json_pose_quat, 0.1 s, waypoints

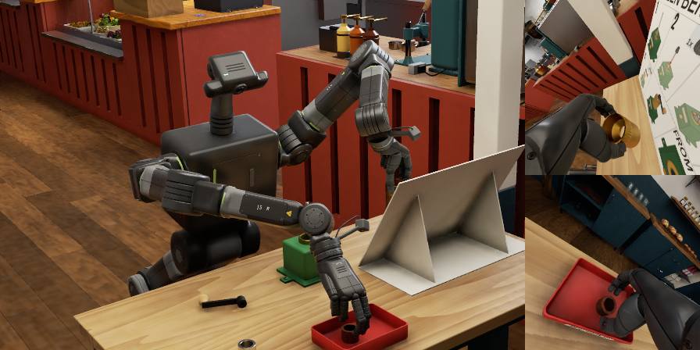R 725 -103 882, 0 -1 -100, 99 -13 0, 48, tips 15 15 124, 24 78 125, 6 78 125, -10 39 63, -21 39 56. L 433 288 1012, 0 0 -100, 37 -93 0, 52, tips 16 -13 125, 23 -80 126, 6 -80 125, -10 -43 56, -22 -42 51. Base. Camera 1904 -1037 1736, -80 50 -33, 55 84 -6
{"right": {"position": [0.725, -0.103, 0.882], "rotation": [0.002, 0.750, 0.661, -0.002], "gripper": 0.048, "thumb": [0.015, 0.015, 0.124], "index": [0.024, 0.078, 0.125], "middle": [0.006, 0.078, 0.125], "ring": [-0.010, 0.039, 0.063], "little": [-0.021, 0.039, 0.056]}, "left": {"position": [0.433, 0.288, 1.012], "rotation": [0.002, 0.982, 0.188, -0.002], "gripper": 0.052, "thumb": [0.016, -0.013, 0.125], "index": [0.023, -0.080, 0.126], "middle": [0.006, -0.080, 0.125], "ring": [-0.010, -0.043, 0.056], "little": [-0.022, -0.042, 0.051]}, "base": [0.000, 0.000, 0.000]}

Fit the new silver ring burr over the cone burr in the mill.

{"right": {"position": [0.725, -0.104, 0.925], "rotation": [-0.001, 0.718, 0.696, 0.000], "thumb": [0.014, 0.015, 0.124], "middle": [0.006, 0.079, 0.125], "little": [-0.021, 0.039, 0.058]}, "left": {"position": [0.432, 0.288, 1.013], "rotation": [0.000, 0.983, 0.186, -0.001], "gripper": 0.038, "thumb": [0.016, -0.031, 0.122], "index": [0.022, -0.071, 0.125], "middle": [0.006, -0.072, 0.124], "ring": [-0.010, -0.042, 0.056], "little": [-0.021, -0.041, 0.052]}}
